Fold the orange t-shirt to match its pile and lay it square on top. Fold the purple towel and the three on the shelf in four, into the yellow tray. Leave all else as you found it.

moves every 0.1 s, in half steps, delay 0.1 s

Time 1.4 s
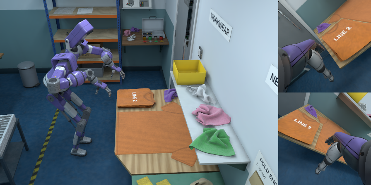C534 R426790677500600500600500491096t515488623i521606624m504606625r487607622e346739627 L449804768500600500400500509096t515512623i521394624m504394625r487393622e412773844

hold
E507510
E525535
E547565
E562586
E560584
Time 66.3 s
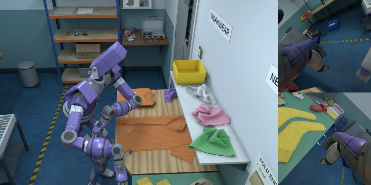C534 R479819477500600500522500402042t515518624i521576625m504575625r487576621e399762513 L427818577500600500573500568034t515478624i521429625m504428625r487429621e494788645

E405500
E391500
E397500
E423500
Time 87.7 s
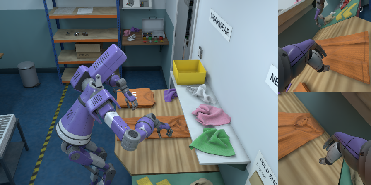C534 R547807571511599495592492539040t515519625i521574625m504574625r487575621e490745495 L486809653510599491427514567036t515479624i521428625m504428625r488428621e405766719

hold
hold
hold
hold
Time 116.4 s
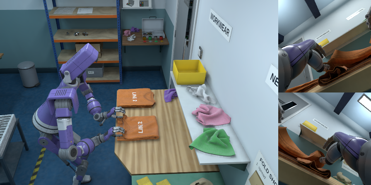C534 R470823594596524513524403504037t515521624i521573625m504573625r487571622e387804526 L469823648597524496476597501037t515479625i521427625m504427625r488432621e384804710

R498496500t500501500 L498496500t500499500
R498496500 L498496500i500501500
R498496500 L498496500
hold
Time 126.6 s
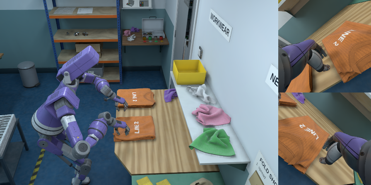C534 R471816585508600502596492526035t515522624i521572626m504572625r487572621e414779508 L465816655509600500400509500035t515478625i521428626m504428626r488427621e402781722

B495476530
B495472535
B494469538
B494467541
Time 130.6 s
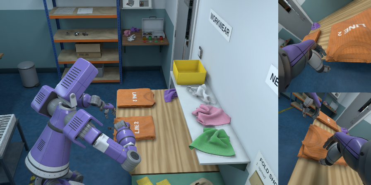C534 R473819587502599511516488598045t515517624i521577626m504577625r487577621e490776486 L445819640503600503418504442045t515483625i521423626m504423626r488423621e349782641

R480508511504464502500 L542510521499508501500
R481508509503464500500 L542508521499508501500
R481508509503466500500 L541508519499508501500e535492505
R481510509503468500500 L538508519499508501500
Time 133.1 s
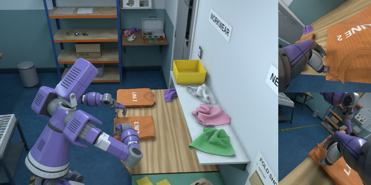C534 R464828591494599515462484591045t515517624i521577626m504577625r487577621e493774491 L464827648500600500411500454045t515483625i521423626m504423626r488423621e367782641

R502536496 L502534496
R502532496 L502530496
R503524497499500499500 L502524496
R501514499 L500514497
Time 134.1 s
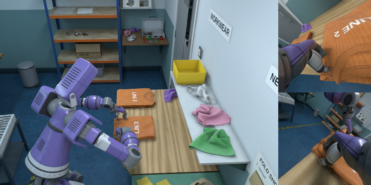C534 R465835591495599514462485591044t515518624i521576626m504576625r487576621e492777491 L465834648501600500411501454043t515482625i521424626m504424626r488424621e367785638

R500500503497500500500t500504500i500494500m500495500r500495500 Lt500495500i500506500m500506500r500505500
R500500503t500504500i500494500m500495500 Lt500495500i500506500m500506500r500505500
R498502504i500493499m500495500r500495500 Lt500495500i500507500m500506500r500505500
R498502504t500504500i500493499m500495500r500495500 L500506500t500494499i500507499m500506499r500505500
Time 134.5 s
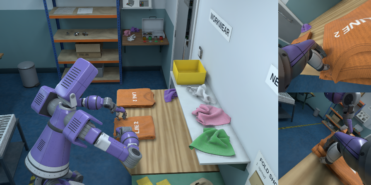C534 R464835591495599513462486592030t515524624i521568626m504569625r487570621e492777492 L465834648501600500411501454030t515475625i521429626m504431626r488431621e367785638

R498502504499500499500t500504500i500494500m500495500r500495500 Lt500494499i500508499m500506499r500504500
Rt500504500m500495500r500495500 Lt500494500i500508500m500506500r500505500
R500500503497500500500t500505500i500495500m500495500r500495500 Li500506500m500505500r500505500
R500502503t500505500i500493500m500495500r500495500 L499508499t500495500i500502499m500505500r500505500
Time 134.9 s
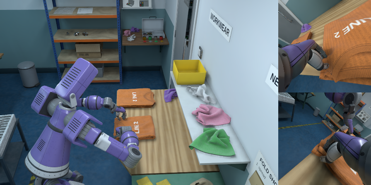C534 R464835592495599513462486592021t515528625i521562626m504564625r487564621e492778493 L465834648501600500411501454020t515471625i521434626m504438625r488436621e367785638

R498502504t500505500i500493500m500494500r500495500 Lt500493499m500506500r500505500
R500504503499500499500t500506500i500492499m500494500r500495500 L500508500t500492499r500505500
R500504503t500506500i500491499m500494500r500495500 L500508500m500506499r500505500
R500504503496500498500t500507499i500491498m500493499r500495500 Lt501493499i501500500m500507499r500505500
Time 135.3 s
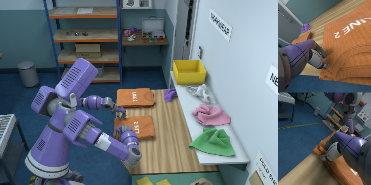C534 R464835593495599512462487592012t515531625i521557627m504559626r487558622e492778494 L465834648501600500411501454013t514467625i521435625m504443626r488443622e368785638

Rt500504499i500491498m500493499r500494500 Lt501498499m500507499r500505500
R500506503i500496499m501492499r500494500 L500508500i500499500m500507499r500505500
Rm501493499r500494500 Lt501489497i499504499m501504498r500499500
Rt500507499i499497499m500497499 Lt503473490i499512497m501507496
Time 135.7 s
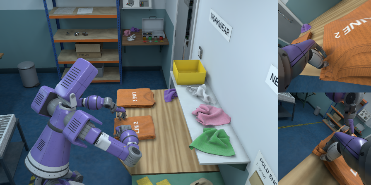C534 R464835593496599511462489592007t515531626i521551626m503554626r487552622e492778496 L466834648501600500411501454010t515466625i521436625m504447626r487448622e368785638

Rt502522493i498488495m500495496 L499508499t505460480i499519493m501511493
Rt504537484i498479490m501490494 Lt505460477i499520492m501513492
R500506500t506546476i497473486m501487493
hold
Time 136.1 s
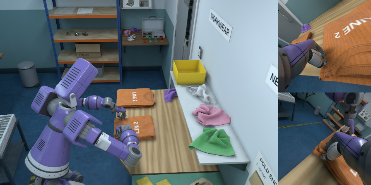C534 R464835594496599510462489592002t514533625i520550626m504550625r487548622e492778496 L466835648501600500411501454001t516459623i520440624m504446626r487447622e368785638

R500504500 L500506500
R500498500 L500498500t504464479m499516492
R501488499 L501490499500500500500r500501500
R503476500501500501500t505544476 L503478500501500499500
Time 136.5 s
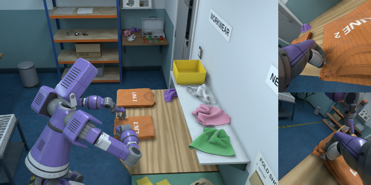C534 R464835594496599510462489592001t516534625i522549625m508550625r487548622e492778496 L466835648501600500411501454001t517458623i519440624m506445626r487447622e368785638

R506466500504500502500 L506468500
R508462500 L506460500502500496500
R508460500504498502500 L506460497e501484510
R506460500 L506460500502500496500e503482511
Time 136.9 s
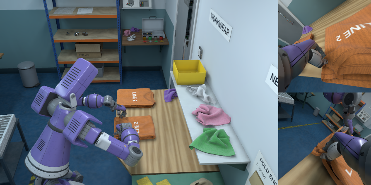C534 R465829594495599512462487592001t516534625i522550625m508550625r487548622e493776495 L467829647502600501411502454000t516457623i518440624m503445627r487448622e368784639

R506464500503500503500 L506462500
R504470502 L504470499501500499500
R503476500503500500500 L503476500
R503488500 L503488500
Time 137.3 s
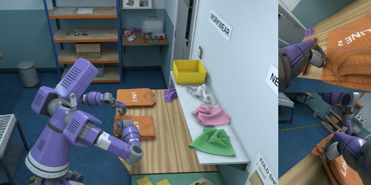C534 R466821594494599514462485591001t516534625i522550625m508550625r487548622e494772494 L468821647504600502411505454000t516457623i518440624m503445627r487448622e369781641

L500496500
R500500500
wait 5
R500502500 L500502500
R497514500 L493514501
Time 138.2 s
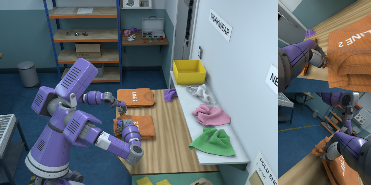C534 R466820594494599515462484591001t516534625i522550625m508550625r487548622e495772493 L468819647504600502411505454000t516457623i518440624m503445627r487448622e369780641

R493530498497500500500 L487528501499500501500
R492544497496500498500 L480542502498500504500
R492550497496500498500 L477546505497500506500
R492546497 L479544504497498506500
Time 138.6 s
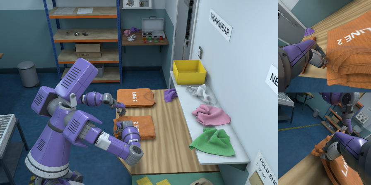C534 R466824594495599513462485591001t516534625i522550625m508550625r487548622e494774494 L466823647504600502411504454000t516457623i518440624m503445627r487448622e367782641

R492540497499500499500 L483536502
R496522498499500499500 L489520500499500501500
R497508500
hold
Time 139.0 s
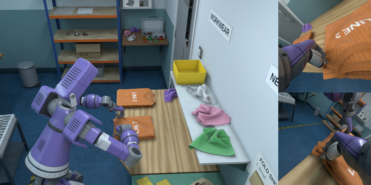C534 R464833593495599512462487592001t516534625i522550625m508550625r487548622e492777494 L462832648500600500411500454000t516457623i518440624m503445627r487448622e364784640

hold
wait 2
Lt502478488i502511495m502507495r500494501
Lt500506499i502495500m501490498r500487501
Lt499525501i502484501m501479498r500478500
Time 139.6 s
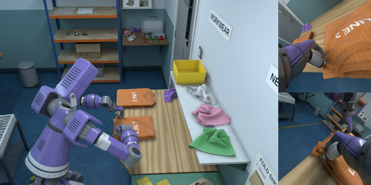C534 R464833593495599511462488592001t516534625i522550625m508550625r487548622e492778495 L462832648500600500411500454001t517457623i520439624m504443626r487444622e364784640

Lt498530502i501482501m500480499r500484499
Lm500486500r500490499
Lt499509500i500495500r500493500
Lt500501500m500499500r500495500
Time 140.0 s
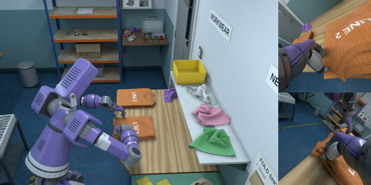C534 R464833593495599511462488592001t516534625i522550625m508550625r487548622e492778494 L462832648500600500411500454049t515485624i521421625m504422625r487425622e364784640

Li500501500
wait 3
L500498500
hold
hold
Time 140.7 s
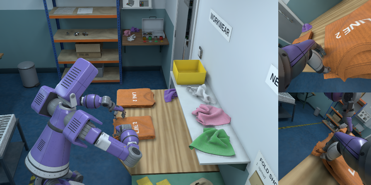C534 R464833593495599511462488592001t516534625i522550625m508550625r487548622e492778494 L462832648500600500411500454048t515485624i521422625m504421625r487421622e364784640

L500498500
hold
L500498500
L500498500
hold
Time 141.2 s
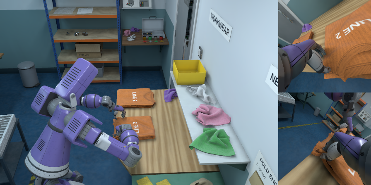C534 R464833593495599511462488592001t516534625i522550625m508550625r487548622e492778494 L462831648500600500411500454048t515485624i521422625m504421625r487421622e364784640

L500498500
hold
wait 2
L501496501500498500500
L501492501500496500500
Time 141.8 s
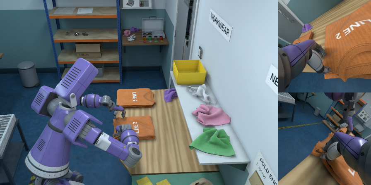C534 R464833593495599511462488592001t516534625i522550625m508550625r487548622e492778495 L462831648500600500411500454048t515485624i521422625m504421625r487421622e364784640

L500488500499492501500
L500486500500492503500
L501484501500490503500
L501484501499490501500
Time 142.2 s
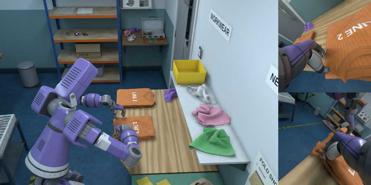C534 R464833593495599511462488592001t516534625i522550625m508550625r487548622e492778495 L462828648499600500414499449048t515485624i521422625m504421625r487421622e365784640

L500484500499488501500
L499486501499488501500
L501488501497484503500
L500492503497480503500
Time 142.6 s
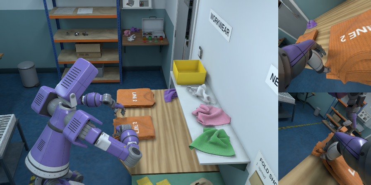C534 R464833593495599511462488592001t516534625i522550625m508550625r487548622e492778495 L462825648498600498419498442048t515485624i521422625m504421625r487421622e367783640

L500494503496474504500e520496498
L500496503496468504500
L500496503496464504500
L500498503494464506500
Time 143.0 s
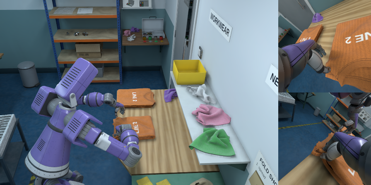C534 R464833593495599511462488592001t516534625i522550625m508550625r487548622e492777495 L462824649497600495432494427048t515485624i521422625m504421625r487421622e371783639

L498496504496466504500
L497498503496468504500
L497500503496470504500
L499500501496472504500
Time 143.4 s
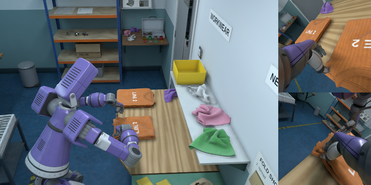C534 R464833593495599511462488592001t516534625i522550625m508550625r487548622e492777495 L461823649496599490450489414048t515485624i521422625m504421625r487421622e376784637

L498498504497476503500
L499498501497478503500
L497500503497482503500
L499500501499486501500
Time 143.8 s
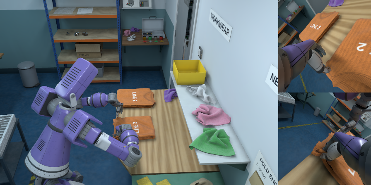C534 R464833593495599511462488592001t516534625i522550625m508550625r487548622e492777495 L461823649496599486469485406048t515485624i521422625m504421625r487421622e380784635

L500500500499492501500
L500500500
hold
hold
hold
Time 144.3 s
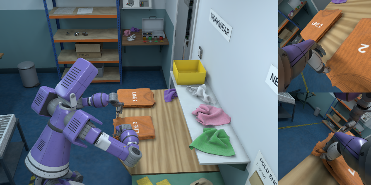C534 R464833593495599511462488592001t516534625i522550625m508550625r487548622e492777495 L461823650495599485473484405048t515485624i521422625m504421625r487421622e381784635

L500508500
L501518499e499502501
L501530499
L503534500
L504536499
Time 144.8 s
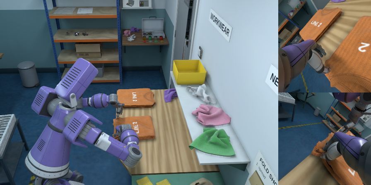C534 R464833593495599511462488592001t516534625i522550625m508550625r487548622e492778494 L461827650495599485473484405048t515485624i521422625m504421625r487421622e381785635

L504536499
L503532497
L501524499
L501514499
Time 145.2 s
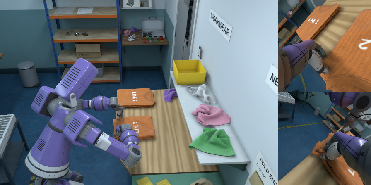C534 R464833593496599511462488592001t516534625i522550626m508550625r487548622e492778494 L462834649495599485473484405048t515485624i521422625m504421625r487421622e381787632

hold
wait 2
Li500499501
Lt500495500i500504500m500504500r500505500
L499502499501498499500i500505500
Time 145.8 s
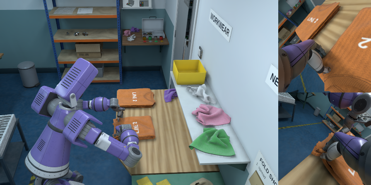C534 R464833593495599511462488592001t516534625i522550626m508550625r487548622e492778494 L462835649496599485473484405048t515485624i521422625m504422625r487421622e381788632

L499502496t500495500i500505500m500504500r500505500
L499502496501500499500t500496500i500504500m500504500r500505500
Lt500496500i500504500m500504500r500505500
L500502497503500500500t500496500i500505500m500504500r500505500
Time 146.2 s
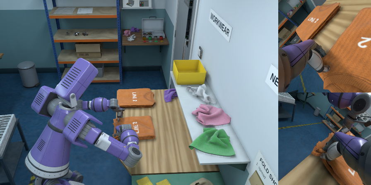C534 R464833593495599511462488592001t516534625i522550626m508550625r487548622e492778494 L462835649496599486474485405039t515481624i521427625m504427625r487427622e381789632

L499502496t500496500m500504500r500505500
L499500496503500500500t500495500i500505500m500504500r500505500
L500500497t501495500i500505500m500504501r500505500
L500502497501500499500t500495500i500505500m500504501r500505500
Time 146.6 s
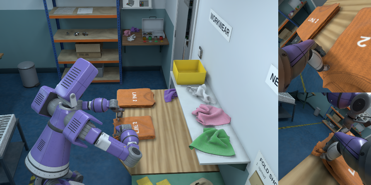C534 R464833593495599511462488592001t516534625i522550626m508550625r487548622e492778494 L461835648496599488474487404029t515477625i521433625m504432625r487435622e380789632

L500502497501500499500t500494500i500505500m500505500r500505500
L500502497503500500500t500494500i500506500m500506500r500505500
L499502496503500500500t500493500i500506500m500506500r500505500
Lt500493500i500506500m500506500r500505500
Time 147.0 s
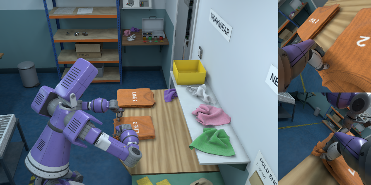C534 R464833593495599511462488592001t516534625i522550626m508550625r487548622e492778494 L461836647497599489474489404019t514473625i521439626m504438626r487441622e380789631

L497504497503500500500t501492499i500506499m500506499r500505500
Lt501491499i500507499m500506499r500506500
L499506496503500500500t501496499i500507500m500506500r500506500
Lm500506500r500506500
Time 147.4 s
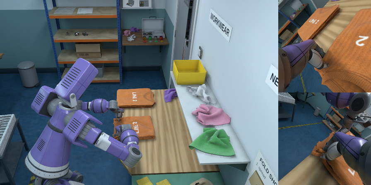C534 R464833593495599511462488592001t516534625i522550626m508550625r487548622e492778494 L461835647497599490473490404010t515469626i521444626m504444626r487447622e380790631

L499506496501500499500i500508498m500507499r500505499
Lm500508499
Lt502480494i499511496m501506497
L499506499t504463486i497518492m501509494
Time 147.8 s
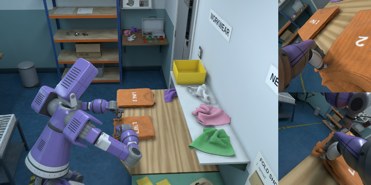C534 R464833593495599511462488592001t516534625i522550626m508550625r487548622e492778495 L461835646498600491473491404007t515472626i522451625m503450627r487452622e379790631

Lt506452476i496525487m502513492
Lm501513492
R501496501 L500500500t506454476i496525486
R503490500 L501494499t506453476m503513493
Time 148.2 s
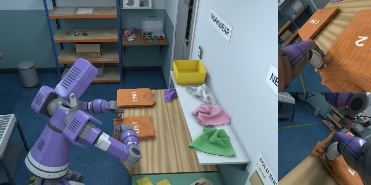C534 R464833593495599511462488592001t516534625i522550626m508550625r487548622e492778494 L461835646498600491473491404003t515469625i522451625m504450625r487452622e379790631

R504482502 L504482499503502500500i496526486
R504476502501500501500 L506472500
R506472500 L506466500e507484510
R506468500503500500500 L507462499501502499500
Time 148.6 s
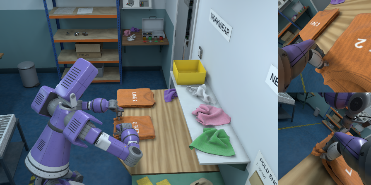C534 R464829593495599512462487592001t516534625i522550626m508550625r487548622e493776494 L462831646498600492472492404003t516467625i522449626m504450626r487452622e380789631

R507468502 L507460499
R506468500501500501500 L506460500503502500500
R506468500501500501500 L506460500
R506470500501500501500 L506464500500502500500
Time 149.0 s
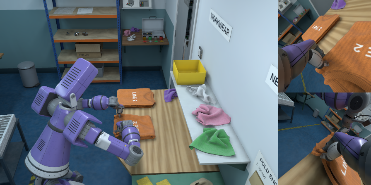C534 R466822593495599513462486591001t516534625i522550626m508550625r487548622e494774493 L463823646499600494471494404003t516467625i522449626m504450626r487452622e382786633

R504476502 L506470500500502500500
R504480502501500501500e507486499 L506474500
R503488500 L503484500
hold
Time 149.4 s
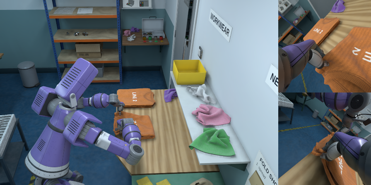C534 R467817594494599514462484591001t516534625i522550626m508550625r487548622e495771493 L464817646498600494470494405003t516467625i522449626m504450626r487452622e384784634

R499498501
hold
hold
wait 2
R504488499 L503488500501502499500
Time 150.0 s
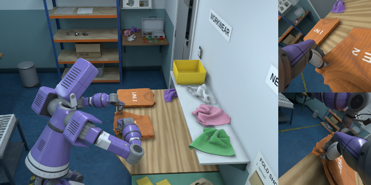C534 R467817594494599514462484591001t516534625i522550626m508550625r487548622e495770493 L464817646498600494470494405003t516467625i522449626m504450626r487452622e384783634

R510476499503500500500 L508476500504504499500
R516464499504500502500 L514462500506506497500
R517458498504500502500 L517456500506506497500e514474509
R521448499504500502500 L518448502506508497500
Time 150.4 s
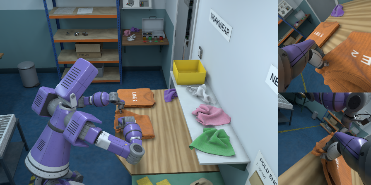C534 R469811594493598516462482591001t516534625i522550626m508550625r487548622e496769492 L466811646500600497467497406003t516467625i522449626m504450626r487452622e385782635

R523442501506500503500 L521444502506508497500
R523440501506500503500 L523438501506510497500
R524434499507500502500 L525434501509510497500
R524434499508500503500 L523434501509510497500
